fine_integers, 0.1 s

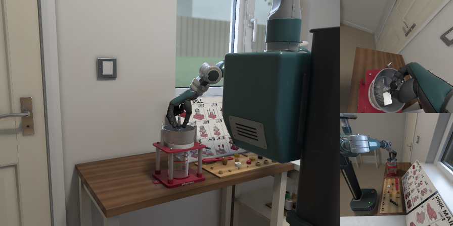R 496 -5 213, -1 3 -100, 61 80 2, 19, tips 15 30 124, 24 64 126, 6 63 125, -10 43 56, -22 42 51. Base. Camera -410 549 445, 86 -49 -18, -49 -87 2
49583,-472,21311,-10007,-29637,-360,1884,1531,2955,12447,2353,6402,12553,640,6275,12550,-985,4301,5580,-2178,4191,5077,0,0,0

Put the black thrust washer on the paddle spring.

49546,-460,20573,-10013,-29648,-359,383,1534,3825,12217,2281,5952,12442,620,5842,12423,-997,4325,5568,-2110,4110,5145,2,-1,0
